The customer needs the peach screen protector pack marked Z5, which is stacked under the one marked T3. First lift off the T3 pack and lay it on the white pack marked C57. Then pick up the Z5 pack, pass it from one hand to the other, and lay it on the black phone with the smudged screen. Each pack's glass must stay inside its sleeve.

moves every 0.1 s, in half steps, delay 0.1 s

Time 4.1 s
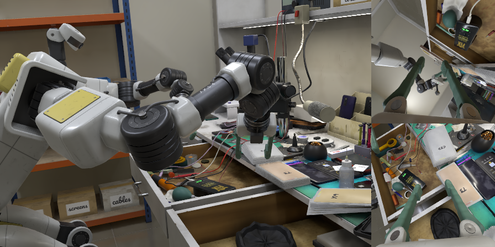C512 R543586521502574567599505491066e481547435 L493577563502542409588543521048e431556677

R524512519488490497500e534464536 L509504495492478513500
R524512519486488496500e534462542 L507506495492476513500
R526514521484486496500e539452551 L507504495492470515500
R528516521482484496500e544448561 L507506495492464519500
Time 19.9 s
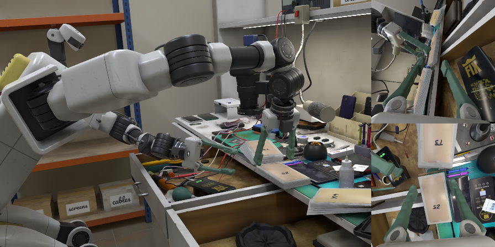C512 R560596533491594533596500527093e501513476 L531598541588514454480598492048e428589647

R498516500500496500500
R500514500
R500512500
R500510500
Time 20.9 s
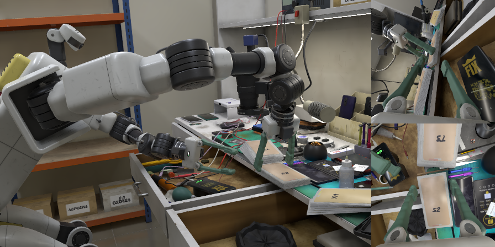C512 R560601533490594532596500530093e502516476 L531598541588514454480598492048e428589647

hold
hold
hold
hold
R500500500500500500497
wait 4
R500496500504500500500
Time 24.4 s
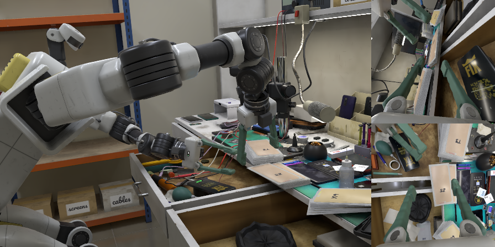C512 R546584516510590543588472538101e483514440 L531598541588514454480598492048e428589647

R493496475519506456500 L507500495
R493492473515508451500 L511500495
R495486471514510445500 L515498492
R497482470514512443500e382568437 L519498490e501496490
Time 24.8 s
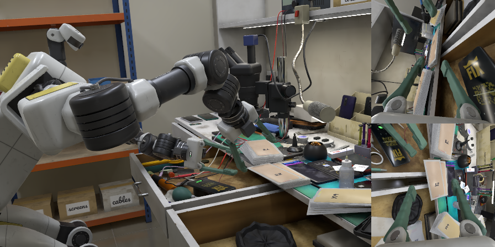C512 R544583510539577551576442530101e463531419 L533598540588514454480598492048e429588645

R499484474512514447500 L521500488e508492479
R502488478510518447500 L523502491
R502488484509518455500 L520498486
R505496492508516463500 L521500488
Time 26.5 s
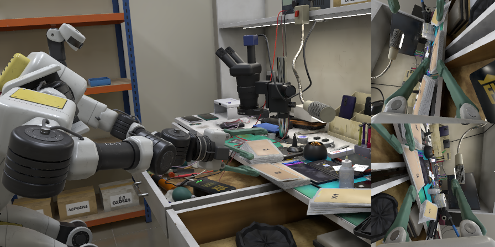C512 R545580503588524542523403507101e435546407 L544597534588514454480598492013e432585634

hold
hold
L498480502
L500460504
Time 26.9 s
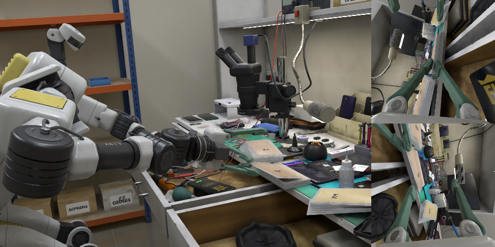C512 R545580503588524542523403507101e435546407 L544597534588514454480598492001e432585634

L501456506500502500500
L499462510
L498468514500504500500
L500472518500508502500
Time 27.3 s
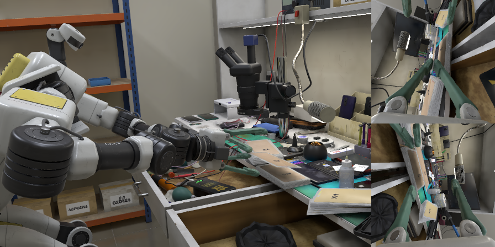C512 R545580503588524542523403507101e435546407 L544589535588514454480598492001e433582637

L500476520498510504500
L498482522498512504500
L498486516498510502500e505484531
L501488512500506502500e504486523
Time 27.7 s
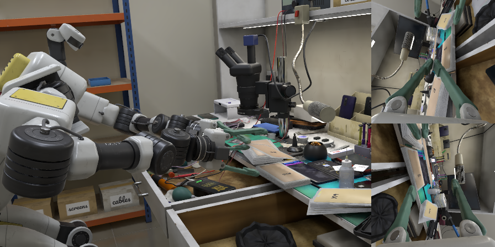C512 R545580503588524542523403507101e434546407 L543583539584515448478597493001e434580644

L499494506500504502500
hold
L500500500500500500500
hold
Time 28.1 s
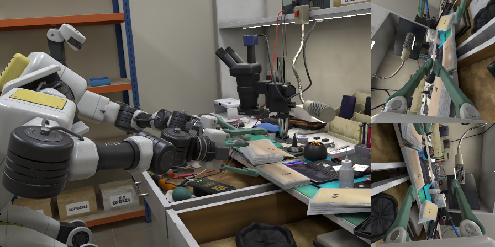C512 R545580503588524542523403507101e434546407 L543582541582516445477597493001e434578647

hold
R515504510498502500460e531486507
R528508519498504500460e557474514
R534512522500504502460
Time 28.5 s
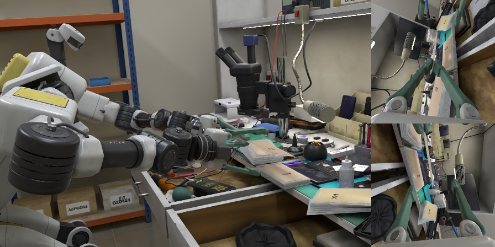C512 R547580505588524541523403508100e437545408 L543582541582516445477597493001e434578647

R530510519500504502460 L500502500
R517506512500502500460
R504502502500500500460
R498498500500500500460
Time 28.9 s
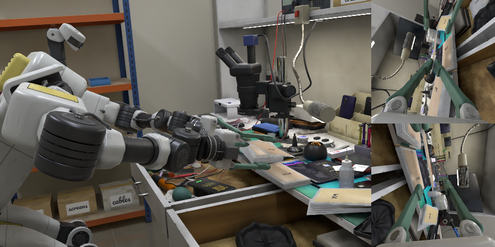C512 R553582508589525539524403507061e448542411 L543582541582516445477597493001e434578646

R500498500500500500460
R500500500500500500460
R500500500 L500500500
R500500500500500500460
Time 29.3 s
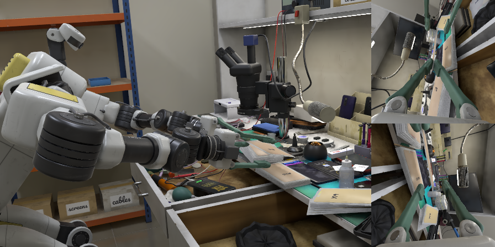C512 R552582508589525539524403507044e447542411 L543582541582516445477597493001e434578647

R500500500500500500462
hold
hold
hold
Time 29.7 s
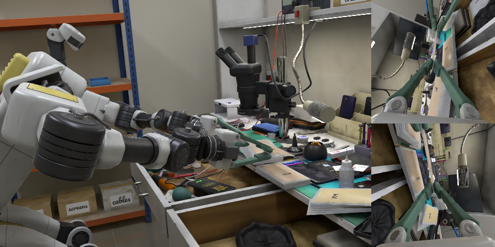C512 R552582508589525539524403507002e447542411 L543582541582516445477597493001e434578647

L500500500500500500534
hold
hold
hold
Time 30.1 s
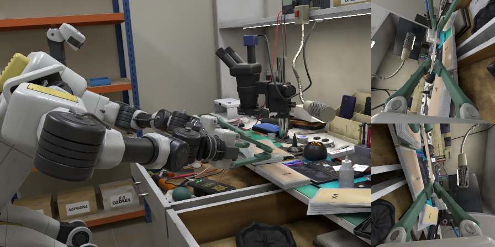C512 R552582508589525539524403507001e447542411 L543582541582516445477597493017e434578647

hold
hold
hold
hold
L489498511
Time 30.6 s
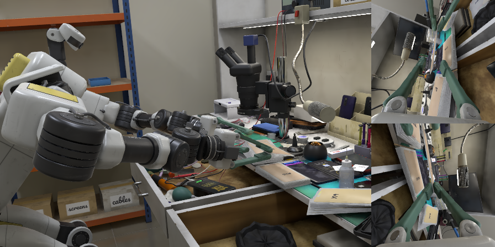C512 R552582508589525539524403507001e447542411 L543582541582516445477597493040e434578647

R502500500 L475496523
R510502499 L464494534
R525506497 L457492540
R543512491 L455492541
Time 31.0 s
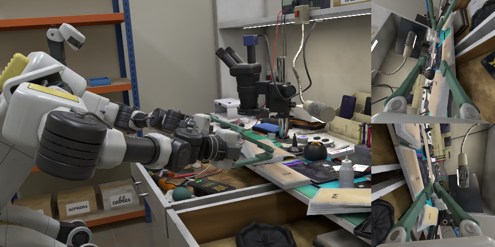C512 R553582508589525539524403507001e448542411 L538581545582516445477597493040e432580653

R560518486500498502500 L457492540
R570522486 L466494532e485502543
R574522486500500502500 L476496521
R574524486500500502500 L487498511
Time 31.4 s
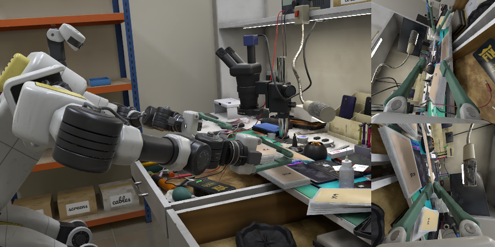C512 R568586505588526540525403507001e455540414 L528579555582516445477597493040e428582664

R570524488
R555524490498500502500 L500500500
R541522494
R527518497
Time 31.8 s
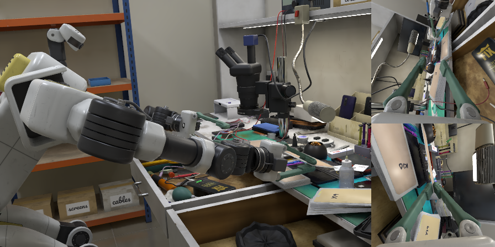C512 R582591503587527541526404508001e464539420 L527579555582516445477597493040e427582666

R514518500500500500500
R508516499 L500500500
R506512501
R504508500
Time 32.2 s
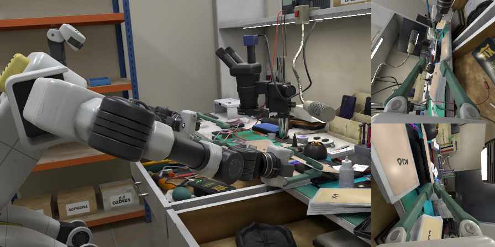C512 R585595503587527541526404508001e468539423 L527579555582516445477597493040e427582666

hold
hold
hold
R500504500
R500510500
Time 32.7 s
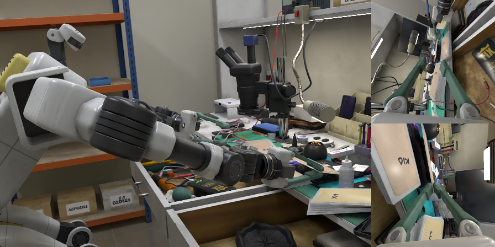C512 R585596503587527541526404508001e469539423 L527579555582516445477597493040e427582666

R500508500
hold
hold
R500494500500500500516
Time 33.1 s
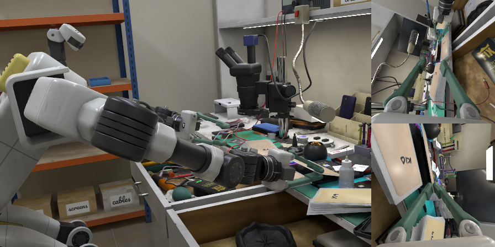C512 R585597503587527541526404508001e470539424 L527579555582516445477597493040e427582666

R500488500
R500490500498500504500
R500496500491498509500
R500500502484496514500
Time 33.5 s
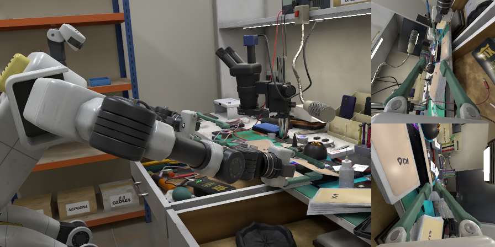C512 R585596503587528540527404509012e469539423 L527579555582516445477597493040e427582666

R502502500482494518500
R502502500477492524500
R500502500475492525500
R500504500475492525500
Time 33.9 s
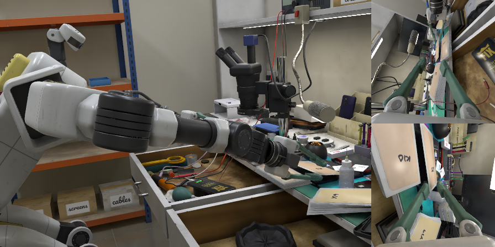C512 R586596503579548539540412526022e469536424 L527579555582516445477597493040e427582666

R500506498477490528500
R500504498477488528500
R498504498477488526500
R498504498481490522500
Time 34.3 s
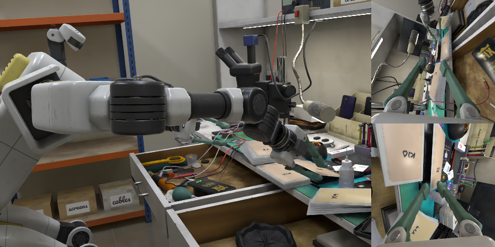C512 R586597503566566535552425542022e476530429 L527579555582516445477597493040e427582666

R498504500484492518500
R500502500491496511500
hold
R500500500500500502500 L500500500
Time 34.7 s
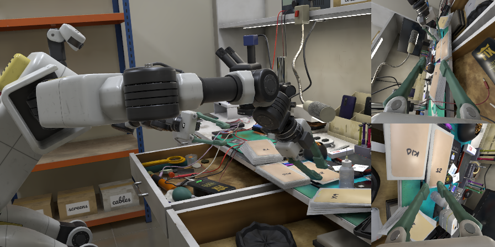C512 R585597502555578531558438553022e482526436 L527579555582516445477597493040e427582666

hold
hold
R496488498
R490472497
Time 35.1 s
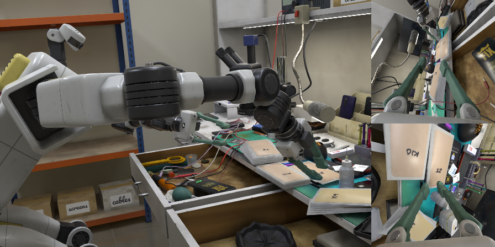C512 R585597503554578531559438553022e483525437 L527579555582516445477597493040e427582666

R483460494e490504485
R479456494e488508485
R487474494
hold
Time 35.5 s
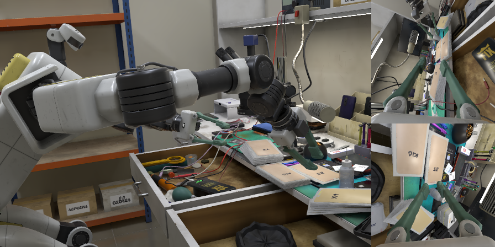C512 R582588501555578531558438552022e480526434 L527579555582516445477597493040e427582666

hold
hold
R482486496503502494540
R463472490507504491540
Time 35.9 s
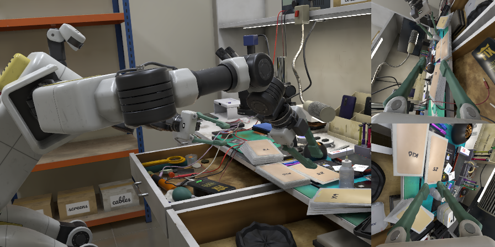C512 R581588501555578531558438552022e480526434 L527579555582516445477597493040e427582666

R449462484511506487540
R445456484514508485540
R451462487511508487540
R463472490509504489537
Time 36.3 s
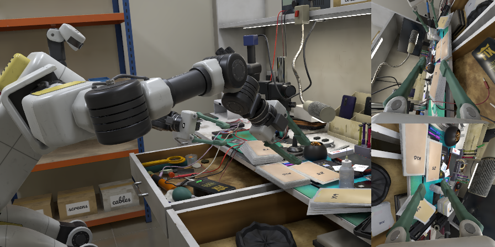C512 R570579498564569534554428544051e468530423 L527579555582516445477597493040e427582666

R480486496505502494500
R494494499 L500500500
hold
hold
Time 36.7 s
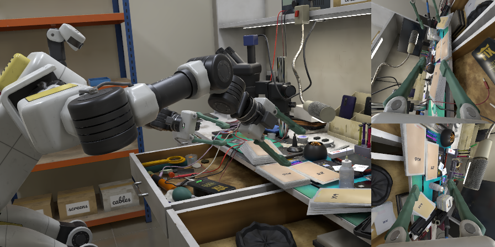C512 R566576497568565534552425541081e462533418 L527579555582516445477597493040e427582666

hold
hold
hold
hold
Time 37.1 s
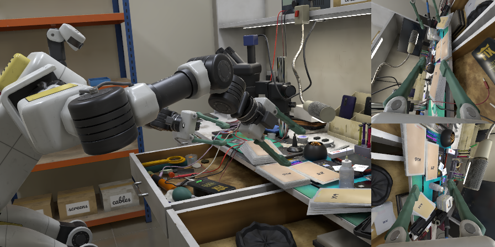C512 R566576497567565534552425541081e462533418 L527579555582516445477597493040e427582666

hold
hold
hold
hold
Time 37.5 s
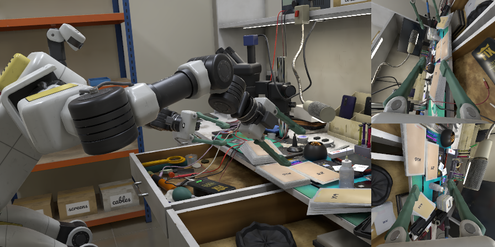C512 R566576497567565534552425541081e462533418 L527579555582516445477597493040e427582666

done
